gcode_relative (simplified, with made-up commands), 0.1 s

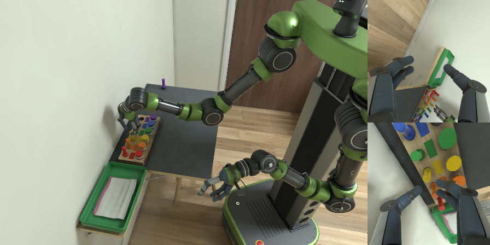R 709 -372 112, 5 -2 -100, -65 76 -4, 28, tips 0 -23 145, 12 22 146, -12 22 147. L 499 110 162, 71 0 -71, 71 0 71, 60, tips 0 39 145, 12 -38 146, -12 -38 147. Base. Camera 764 595 1045, -24 -69 -69, -95 33 0

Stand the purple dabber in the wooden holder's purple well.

T1 G91 G1 X-8.9 Y-12.4 Z0.2 A0.1 B0.2 C-1.1 S28.0
T2 G91 G1 X0.0 Y0.0 Z0.0 A0.0 B0.0 C0.0 S59.9
